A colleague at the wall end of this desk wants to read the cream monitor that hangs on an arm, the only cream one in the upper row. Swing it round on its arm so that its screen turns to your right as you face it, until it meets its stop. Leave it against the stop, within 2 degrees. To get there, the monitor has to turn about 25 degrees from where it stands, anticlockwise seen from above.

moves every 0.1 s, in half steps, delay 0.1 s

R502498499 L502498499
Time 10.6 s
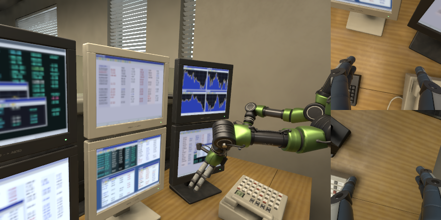C508 R623594570474596513526494596126t500425646i512574647m488574647e701531517 L541594440464592514554508584126t500575645i512426647m488426647e637533410

L497486499501498502500
L492468498503496501500
L485440497506494503500
L477414497509490504500
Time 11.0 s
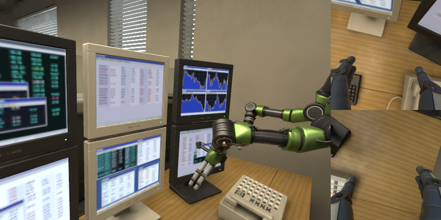C508 R623594570474596513526494596126t500425646i512574647m488574647e701531517 L540592440464592514553508584126t500575645i512426647m488426647e637533410

L472390495512488505500
L467374494514486504500
L467366494516486505500
L465362495518486504500
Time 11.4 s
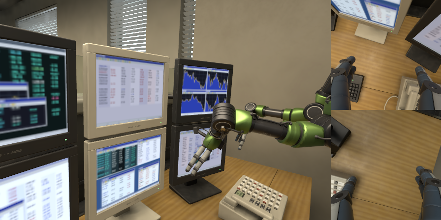C508 R623594570474596513526494596126t500425646i512574647m488574647e701531517 L534572440460590518547503588126t500575645i512426647m488426647e634533409

L465362495520488503500
L467360494520488503500
L467360494522490502500
L467360491521490500500
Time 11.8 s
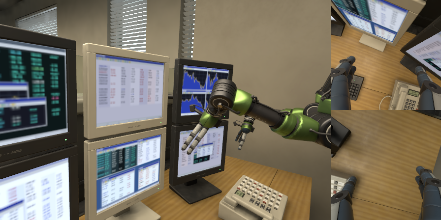C508 R623594570474596513526494596126t500425646i512574647m488574647e701531517 L529553439458587524541495591126t500575645i512426647m488426647e629531409

L467360491520490498500
L467358491520490498500
L468358493520490495500
L470358492520490495500
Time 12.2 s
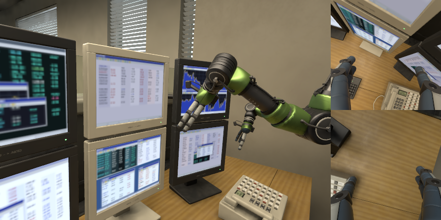C508 R623594570474596513526494596126t500425646i512574647m488574647e701531517 L524531438457585531536484592126t500575645i512426647m488426647e619528407

L471358493519492494500
L473358492518492492500
L474366494516492491500
L477378492516492491500
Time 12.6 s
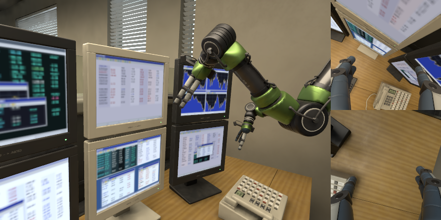C508 R623594570474596513526493596126t500425646i512574647m488574647e701531517 L519509437459583538530473591126t500575645i512426647m488426647e606522405

L483400494512494493500
L488424495509496495500
L494450497505498497500
hold
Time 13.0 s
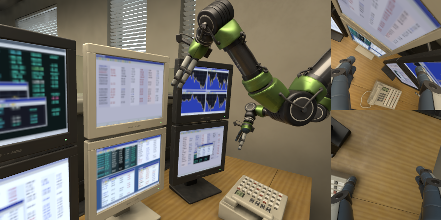C508 R623594570474596513526493596126t500425646i512574647m488574647e701531517 L515494436461582542526466590126t500575645i512426647m488426647e595514403

hold
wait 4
L505496502
hold
L507496501
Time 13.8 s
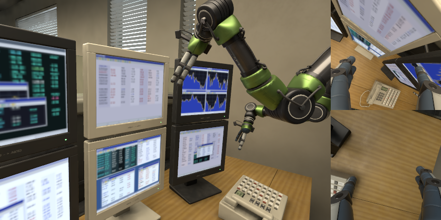C508 R623594570474596513526493596126t500425646i512574647m488574647e701531517 L515491436461582542526466590126t500575645i512426647m488426647e593512402

hold
hold
hold
L501498502
L488500511
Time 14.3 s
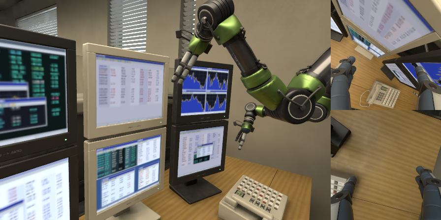C508 R623594570474596513526493596126t500425646i512574647m488574647e701531517 L515491436461582542526466590126t500575645i512426647m488426647e594513402

L474502524
L457504538
L446504547500498500500
L443504549
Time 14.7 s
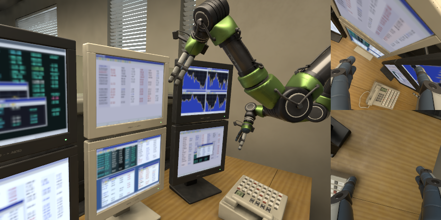C508 R623594570474596513526493596126t500425646i512574647m488574647e701531517 L512492439461582542526465590126t500575645i512426647m488426647e592511404

L448504546
L457502538
L467500535
L478498533501494502500
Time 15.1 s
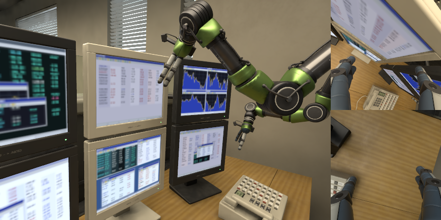C508 R623594570474596513526493596126t500425646i512574647m488574647e701531517 L503493446461582542525465590126t500575645i512426647m488426647e588507407

L485498538501490502500
L491498544504484502500
L489498550502480503500
L488500555502478503500
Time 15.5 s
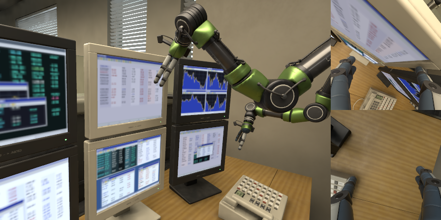C508 R623594570474596513526493596126t500425646i512574647m488574647e701531517 L499493452459582541522465591126t500575646i512426647m488426647e587506410

L485500555502476503500
L482500554505476504500
L482500549505478504500
L482500545502480503500
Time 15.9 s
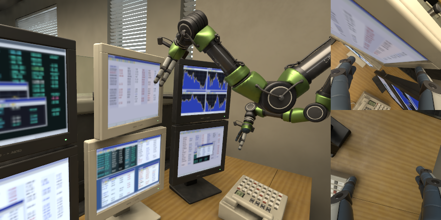C508 R623594570474596513526493596126t500425646i512574647m488574647e701531517 L497493460453580537511464593126t500575646i512426647m488426647e589508415

L482498538502482503500
L486500531501484502500
L488500523501488502500t500501499
L493500516501492502500
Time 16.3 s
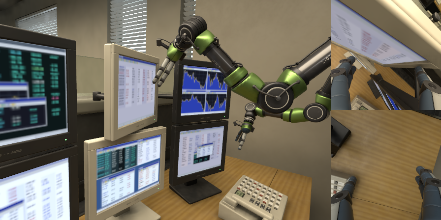C508 R623594570474596513526493596126t500425646i512574647m488574647e701531517 L494493467448579533503463593126t500574646i512426647m488426647e590508420

Lt500502499
hold
Lt500504499
L495500503t500505499
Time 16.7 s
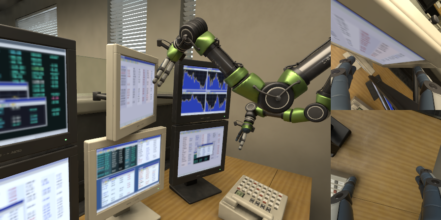C508 R623594570474596513526493596126t500425646i512574647m488574647e701531517 L493493468447578533501462593126t500572646i512426647m488426647e590508421

Lt500506498
L503502498
L516502488t500506497
L539504471t500506497
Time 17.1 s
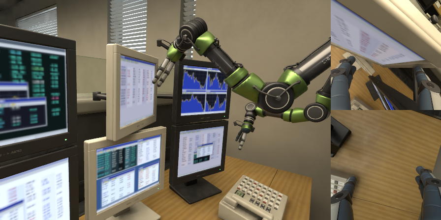C508 R623594570474596513526493596126t500425646i512574647m488574647e701531517 L493493468447578533502462593126t500574647i512426647m488426647e590508420

L564506447t500502499
R505498497 L585508427t500498501
L591512414t500497501
R505498497 L587514414t500497501
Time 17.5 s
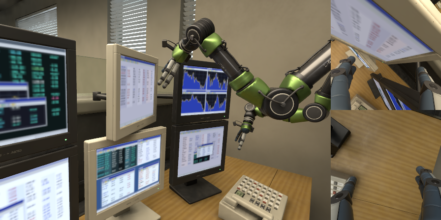C508 R623594570474596513526494596126t500425646i512574647m488574647e701531517 L500494462447578532500462593126t500578644i512426647m488426647e595514417

L578518419
L564516431
L552514445
L536510461
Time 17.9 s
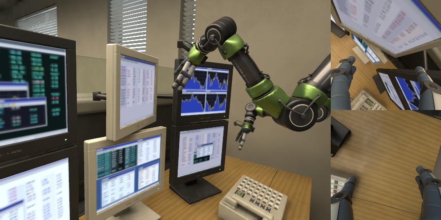C508 R623594570474596513526494596126t500425646i512574647m488574647e701531517 L513497449446578532500462593126t500575645i512426647m488426647e604520411

hold
L512500489
R503498498
hold
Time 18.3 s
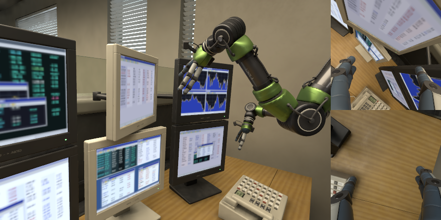C508 R623594570474596513526494596126t500425646i512574647m488574647e701531517 L517498444447578532500462593126t500575645i512426647m488426647e608522409

hold
hold
hold
hold
